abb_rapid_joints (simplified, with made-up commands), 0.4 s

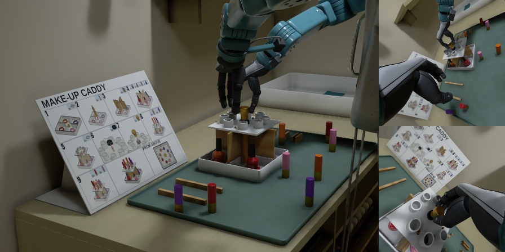R joints 70 17 -97 98 30 -73 85, 457 1 178, -1 0 -100, 99 16 -1, 21, tips 13 27 124, 25 63 126, 6 64 125. L joints 105 80 -125 130 69 -35 12, 357 260 259, 0 0 -100, -71 71 0, 42, tips 15 -18 124, 23 -75 126, 6 -75 125. Torso joints 469. Base. Camera -209 1301 562, 52 -80 -28, -84 -54 -2
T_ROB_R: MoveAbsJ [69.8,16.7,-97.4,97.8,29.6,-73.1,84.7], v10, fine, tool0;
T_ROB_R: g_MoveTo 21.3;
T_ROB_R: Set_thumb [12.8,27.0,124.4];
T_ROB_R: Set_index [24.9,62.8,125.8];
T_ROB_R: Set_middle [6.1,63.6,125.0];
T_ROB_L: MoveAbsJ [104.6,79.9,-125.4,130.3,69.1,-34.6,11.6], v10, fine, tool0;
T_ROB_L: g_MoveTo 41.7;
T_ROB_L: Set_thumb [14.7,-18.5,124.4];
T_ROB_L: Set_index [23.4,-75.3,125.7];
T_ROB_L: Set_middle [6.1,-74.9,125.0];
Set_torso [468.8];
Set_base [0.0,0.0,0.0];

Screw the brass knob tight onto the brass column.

T_ROB_R: MoveAbsJ [63.9,-0.6,-89.3,78.9,30.5,-105.1,119.1], v200, fine, tool0;
T_ROB_R: g_MoveTo 6.4;
T_ROB_R: Set_thumb [18.8,43.0,120.4];
T_ROB_R: Set_index [22.4,52.3,122.8];
T_ROB_R: Set_middle [6.0,56.8,122.5];
T_ROB_L: MoveAbsJ [104.8,80.0,-125.3,130.3,69.4,-34.7,11.3], v10, fine, tool0;
T_ROB_L: Set_thumb [14.7,-18.6,124.4];
T_ROB_L: Set_middle [6.1,-75.0,124.9];
Set_torso [467.9];
